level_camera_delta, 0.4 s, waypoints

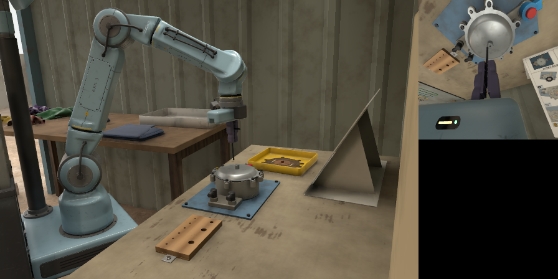R 58 231 929, 2 100 -3, 73 0 68, 3. Base. Camera 405, -1 24 97, 100 4 0

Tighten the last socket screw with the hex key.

R517502474498414497497 B500500500
